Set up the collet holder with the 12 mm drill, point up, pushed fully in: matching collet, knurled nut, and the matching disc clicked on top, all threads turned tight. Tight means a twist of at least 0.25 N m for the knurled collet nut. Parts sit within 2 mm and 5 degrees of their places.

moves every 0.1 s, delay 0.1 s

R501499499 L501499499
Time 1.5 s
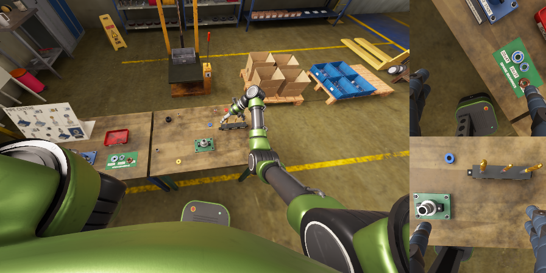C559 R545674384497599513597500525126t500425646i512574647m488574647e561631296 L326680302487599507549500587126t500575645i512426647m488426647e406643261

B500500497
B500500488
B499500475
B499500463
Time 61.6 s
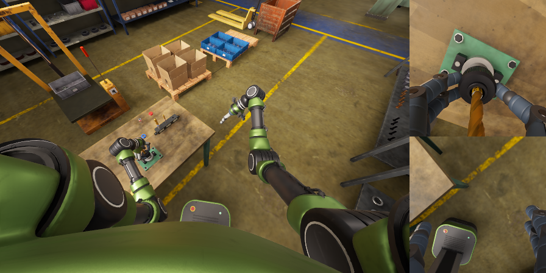C559 R545674384497599513597500525126t500425646i512574647m488574647e560631296 L404703337499600499546501589041t500530645i512471646m488472646e447653250

L499499500500567499500
L499500500500563499500t500484496i500513497m500512497
L499500500500545499500t500495499i500504499m500504499
L499500500500522499500t500501500i500499500m500499500
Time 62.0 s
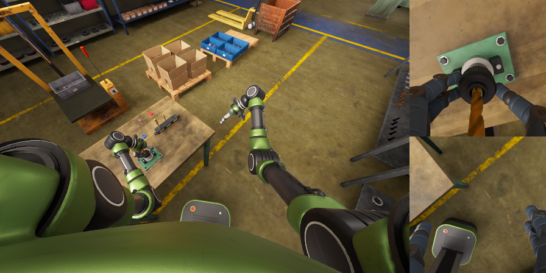C559 R545674384497599513597500525126t500425646i512574647m488574647e560631296 L404703337499600501595501533041t500530645i512471646m488472646e440652261

R500499499 L499500500500487500500t500502500i500498500m500498500
L500500500500458500500t500503500i500497500m500497500
L500500499500439500500t500502500i500497500m500497500
L501499499500433500500
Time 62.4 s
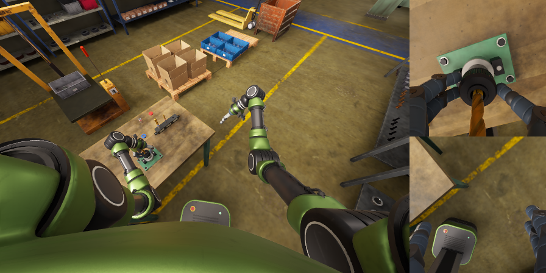C560 R545674384497599513597500525126t500425646i512574647m488574647e560631296 L404703337499600500587501549047t500534645i512469646m488469646e440652260

L501498498501431500500
L502498499501431500500
L501499499501431500500i500499500m500499500
L501499500502435500500i500503500m500503500
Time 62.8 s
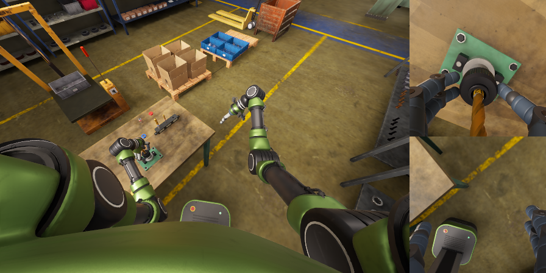C559 R545674384497599513597500525126t500425646i512574647m488574647e560631296 L404703337500600499523501597050t500534645i512467646m488468646e448653251

L501499501502454501500i500505500m500504500
L501498501502479501500
L501499499501512500500i500505500m500504500
L500499499500539500500t500498500i500501500m500501500
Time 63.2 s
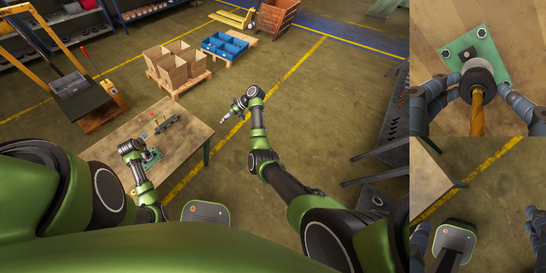C559 R545674384497599513597500525126t500425646i512574647m488574647e560631296 L404703337500600500476500597047t500535645i512470646m488470646e451653245

L500499499500557500500t500490498i500506499m500506499
L500499500500565500500t500482496i500512497m500511498
L500499500501568500500t500478494i500516496m500515496
L500499500501569499500t500480494
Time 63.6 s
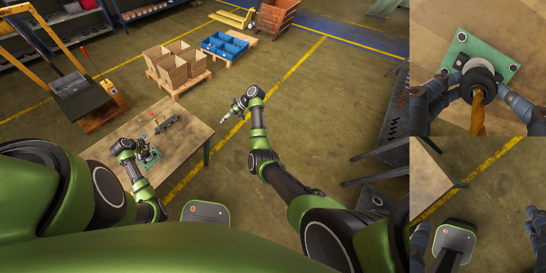C559 R545674384497599513597500525126t500425646i512574647m488574647e560631296 L404703337499600499539501592042t500531645i512472646m488473646e448653250

L500499500501569499500t500479494i500518495m500517495
L500498500500567499500t500482495i500516496m500515496
L500498500500551499500t500493499i500507499m500506499
Lt500501500i500499500m500499500
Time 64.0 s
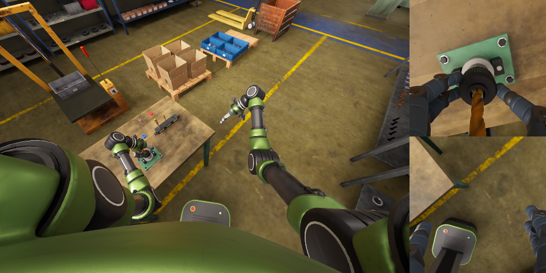C559 R545674384497599513597500525126t500425646i512574647m488574647e560631296 L404703337499600500593501535041t500531645i512472646m488473646e441652260

L500499500500494500500t500502500i500498500m500498500
L501499500500463500500t500503500i500497500m500497500
L501499499500442500500
L501499498500433500500i500498500
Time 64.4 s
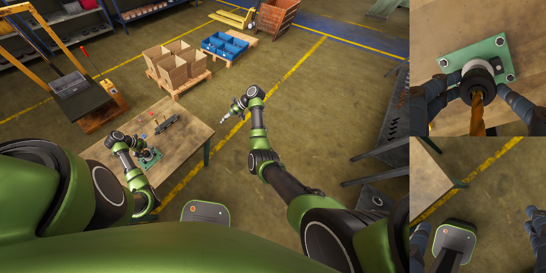C560 R545674384497599513597500525126t500425646i512574647m488574647e560631296 L404703337500600500589500545047t500534645i512470647m488469646e440652261

L501499498501430500500t500499500m500499500
L501499499501430500500t500499500i500497500m500498500
L501499499501431501500t500500501
L501499500501433501500i500502500m500501500
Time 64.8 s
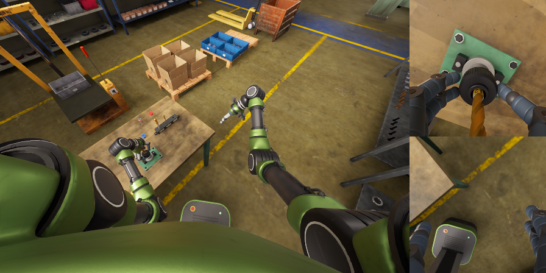C559 R545674384497599513597500525126t500425646i512574647m488574647e560631296 L404703337500600499527501596049t500534645i512467646m488468646e447653251

L500499500502450501500i500505500m500504500
L500498501
L501499499501506500500i500505500m500504500
L501499499500534500500t500499499i500501500m500500501
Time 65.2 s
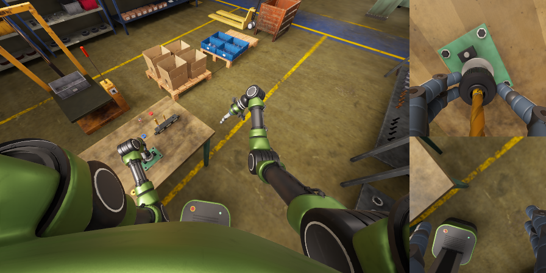C559 R545674384497599513597500525126t500425646i512574647m488574647e560631296 L404703337500600500476500597047t500534646i512470647m488470646e451653245

L500500499500554500500t500492498i500505499m500505499
L500499500500564500500t500483496i500511498m500510498
L500499500501568500500t500477493i500516495m500516495
L500498500501569500500t500479494m500515496
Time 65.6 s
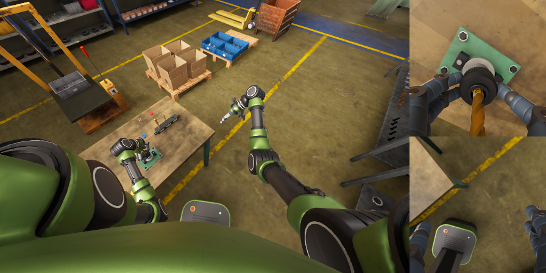C559 R545674384497599513597500525126t500425646i512574647m488574647e560631296 L404704337499600499536501593042t500532645i512472646m488472646e449653249

L500498500501569499500t500478494i500518495m500517496
L500498500500568499500t500479494
L500498500500554499500
L500498500500532499500m500517495
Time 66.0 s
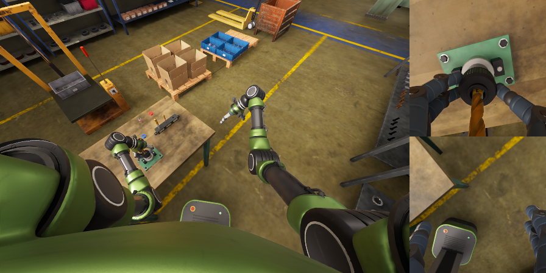C559 R545674384497599513597500525126t500425646i512574647m488574647e560631296 L404704337499600500592501538041t500531645i512472646m488472646e441652260

hold
hold
hold
Lt500480495m500516496
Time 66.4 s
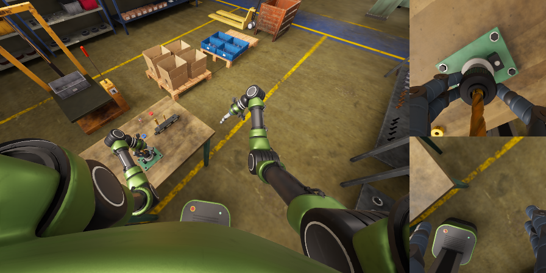C559 R545674384497599513597500525126t500425646i512574647m488574647e560631296 L404704337500600500598500520041t500531645i512472646m488473646e438652264

L501498500500501500500t500490498i500508498m500508498
L501498500500498500500t500501500i500499500m500500501
L500499500500479500500t500502500i500498500m500498500
L500499500501456501500t500503500i500498500m500498500
L501500499501439501500t500502500i500497500m500498499
L502499498501432500500t500502500
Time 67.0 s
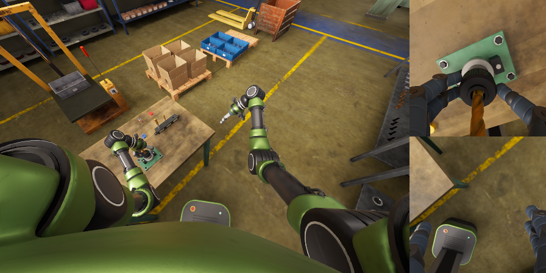C560 R545674384497599513597500525126t500425646i512574647m488574647e560631296 L404703337500600500592500540046t500533645i512470646m488470647e440652261

L501499498501430500500t500500499m500499500
L501499498501430500500t500499500
L501499499501431500500t500499500i500498500m500498500
L501499500502435501500t500498501i500503500m500503500
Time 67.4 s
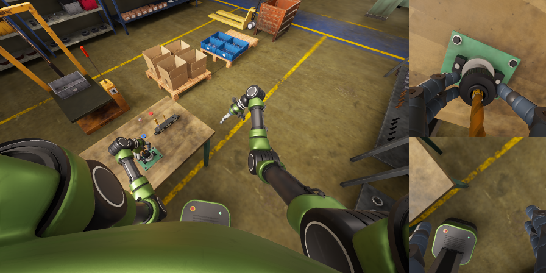C559 R545674384497599513597500525126t500425646i512574647m488574647e560631296 L404704337500600499533501594049t500534644i512468646m488468647e448653251

L501498500502454501500t500501501i500505500m500505500
L501498500502479501500
L501499499501512500500i500505500m500505500
L500499499500539500500t500493499i500504499m500504499
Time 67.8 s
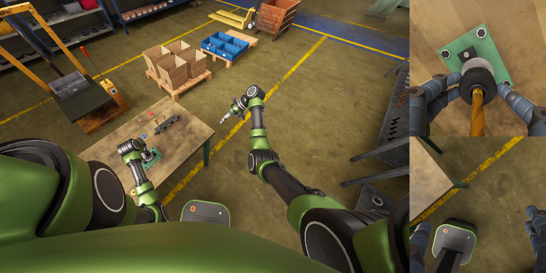C559 R545674384497599513597500525126t500425646i512574647m488574647e560631296 L404703337500600500475500597047t500534645i512471646m488471647e451653245

L499499500500557500500t500484496i500510497m500510497
L499499501500565500500t500476493i500515495m500515495
L499499501501569500500t500478494i500515496
L500498500501570499500t500479494i500517496m500516496
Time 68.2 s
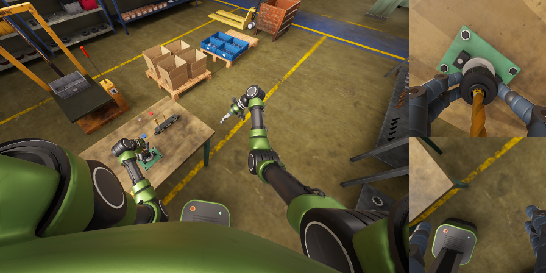C559 R545674384497599513597500525126t500425646i512574647m488574647e560631296 L404704337499600499529501596042t500532645i512472646m488473646e448653250

L500498500501570499500m500517495
L500498500500568499500t500482495i500515496m500514496
L500498500500552499500t500493499i500506499m500506499
Lt500501500i500499500m500499500
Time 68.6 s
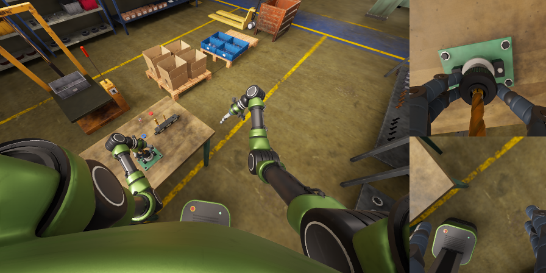C559 R545674384497599513597500525126t500425646i512574647m488574647e560631296 L404704337499600500590501544041t500531645i512472646m488473646e441652260

L500499500500495499500t500502500i500498500m500498500
L500499500500464499500t500503500i500497500m500497500
L501499499500443499500
L501499499501433500500
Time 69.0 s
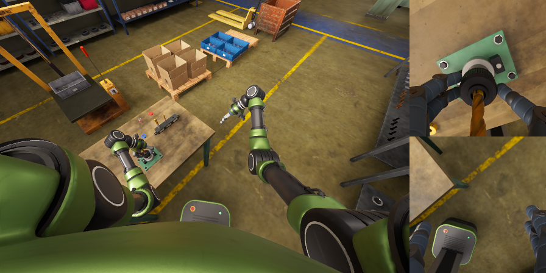C560 R545674384497599513597500525126t500425646i512574647m488574647e560631296 L404704337499600500593501537047t500534645i512470646m488470646e440652261

L502499498501431500500i500498500m500498500
L502499499501430500500i500498500m500497500
L501498499501431500500i500498500
L501498500501433501500t500499500i500501500m500501500
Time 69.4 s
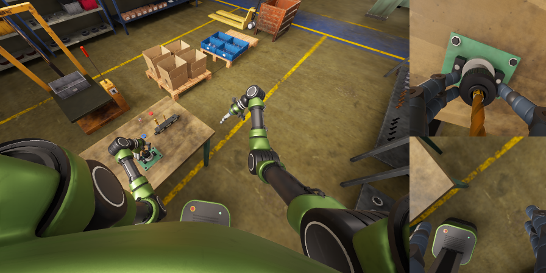C559 R545674384497599513597500525126t500425646i512574647m488574647e560631296 L404704337500600499537501593050t500535645i512468646m488468646e447653251

L501498501502450501500t500496500i500504500m500505500
Lt500500501
L501499499501506500500i500504500m500505500
L500500498500535500500t500499500i500501500m500501500
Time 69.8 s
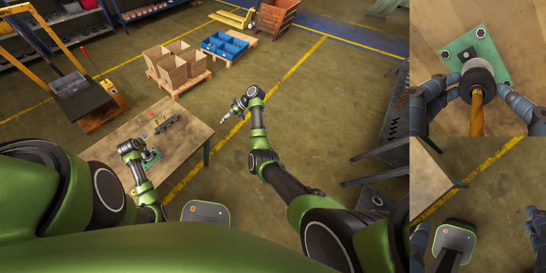C559 R545674384497599513597500525126t500425646i512574647m488574647e560631296 L404703337500600500476500597046t500533645i512470646m488470646e451653245

L500500499500554500500t500489498i500506499m500506499
L500500500501564500500t500481495i500512497m500512497
L500499500501567500500t500477493i500516496m500516496
L500498500501569500500t500479494
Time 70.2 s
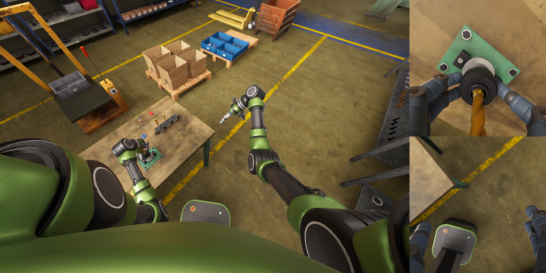C559 R545674384497599513597500525126t500425646i512574647m488574647e560631296 L404704337500600499526501597043t500532645i512472646m488472646e449653249

L500498500500569499500t500479494i500517496m500517495
L500498500500569499500i500516496
L500498500500555499500t500490498i500508498m500508498
L500498500500534499500t500501500i500499500m500500501
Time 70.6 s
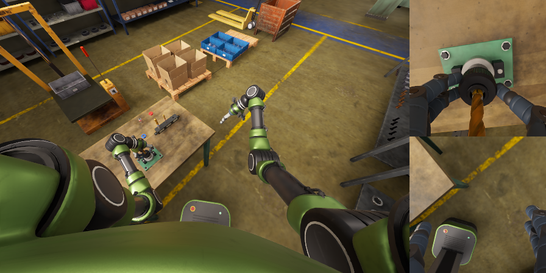C559 R545674384497599513597500525126t500425646i512574647m488574647e560631296 L404704337499600500588501547041t500531645i512472646m488472646e441652260

L500498500500501499500t500502500i500498500m500498500
L500499500500468500500t500503500i500497500m500497500
L501499499500445500500t500502500
L501499498500434500500i500498500
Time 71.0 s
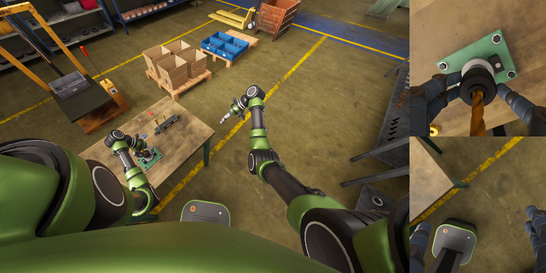C560 R545674384497599513597500525126t500425646i512574647m488574647e560631296 L404704337500600500594500534047t500533645i512470646m488470647e439652262

L501499498501431500500m500499500
L501499499501430501500i500498500m500497500
L501499499501430501500
L501499500501432501500
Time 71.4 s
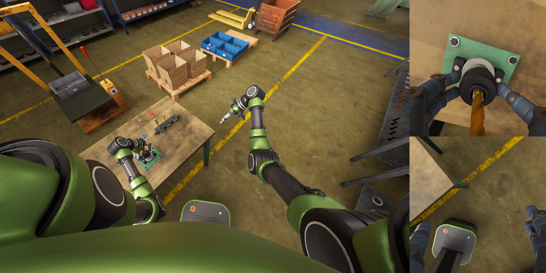C559 R545674384497599513597500525126t500425646i512574647m488574647e560631296 L404704337500600499541501591049t500534645i512468646m488468647e447653252

L500498500502445501500t500496500i500504500m500505500
Lm500505500
L501499500501499500500t500501500m500505500
L501500499500529500500i500504500m500505500
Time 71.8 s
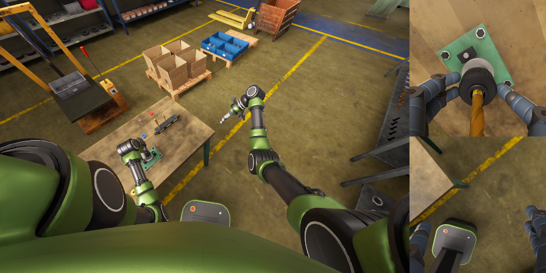C559 R545674384497599513597500525126t500425646i512574647m488574647e560631296 L404703337500600500476500597046t500533645i512469646m488470647e451653245

L500500499500551500500t500496500i500502500m500502500
L500499500501563500500t500487497i500508498m500508498
L500498500501567500500t500478494i500513496m500513496
L500498500501568500500t500478493i500516496m500516495
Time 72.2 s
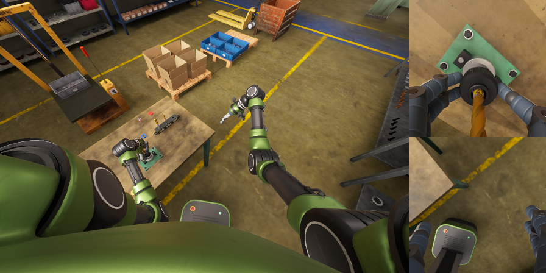C559 R545674384497599513597500525126t500425646i512574647m488574647e560631296 L404704337500600499522501597044t500532645i512471646m488472647e449653249

L500498500501569499500t500478494i500517496m500517495
L500498500500569499500t500479494
L500497500500559499500
L500497500500537499500
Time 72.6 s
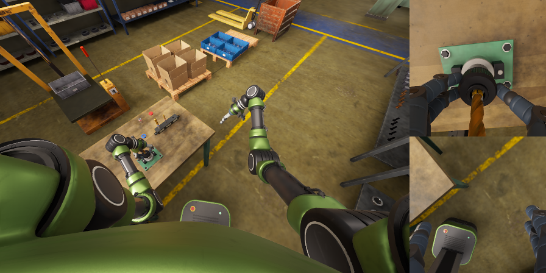C559 R545674384497599513597500525126t500425646i512574647m488574647e560631296 L404704337499600500586501551041t500530644i512472646m488473646e441653259

hold
hold
L500497500500501500500
hold
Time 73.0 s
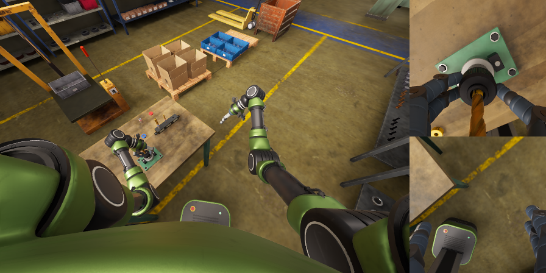C560 R545674384497599513597500525126t500425646i512574647m488574647e560631296 L404704337500600500598500520041t500531644i512472646m488473646e438652263

Lt500483496i500513497m500514497
L500498500500501500500t500494499i500505499m500505499
L500498500500499500500t500501500i500499500m500499500
L500498500500480500500t500502500i500498500m500498500
L500498500500457501500t500503500i500497500m500497500
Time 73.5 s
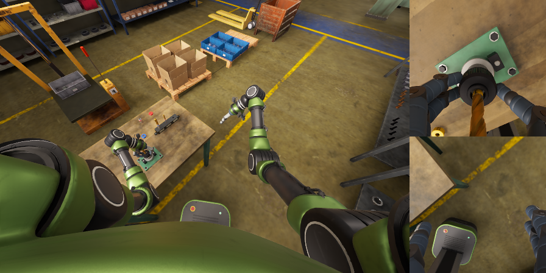C559 R545674384497599513597500525126t500425646i512574647m488574647e560631296 L404704337500600500598500519043t500532645i512471646m488472646e438652264

L501499499500440500500
L501499498500433500500
L501499498501430500500t500499500
L501499499501430500500t500499500i500498500m500498500
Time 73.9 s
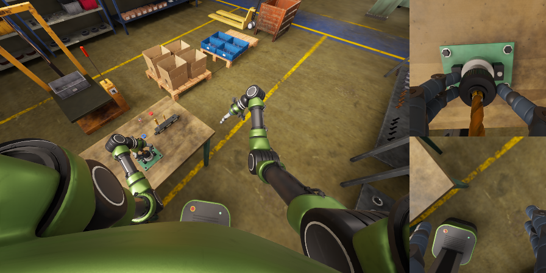C560 R545674384497599513597500525126t500425646i512574647m488574647e560631296 L404704337500600499571501571049t500534645i512468646m488469647e444653256

L501499499501431501500t500500501m500497500
L501499500501434501500t500501501i500502500m500503500
L501498500502452501500i500504500m500505500
L501498501502476501500
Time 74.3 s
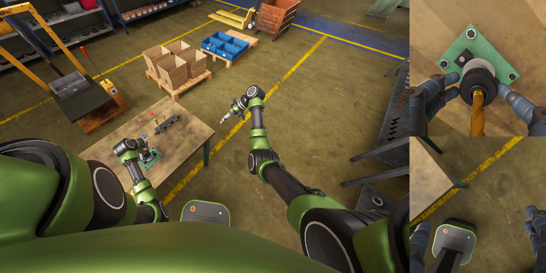C559 R545674384497599513597500525126t500425646i512574647m488574647e560631296 L404704337500600498496502600050t500535645i512467646m488467647e450653247

L501499499501509500500i500504500m500505500
L500500499500537500500t500498500i500500501m500501500
L500500499500556500500t500491498i500505499m500506499
L500499500501565500500t500483496i500511497m500511497
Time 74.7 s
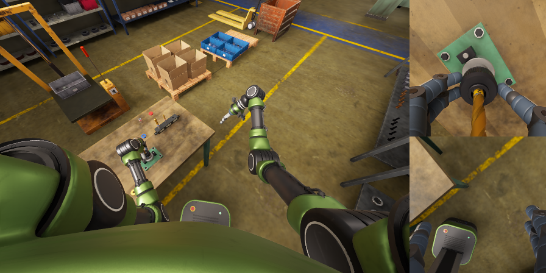C559 R545674384497599513597500525126t500425646i512574647m488574647e560631296 L404704337500600499491501600046t500535646i512471646m488472647e450653246

L500499500501567500500t500478493i500516495m500516495
L500498500501568500500i500515496m500516495
L500498500501569499500t500479494i500517496m500518495
L500498500500568499500t500481495i500515496m500516496
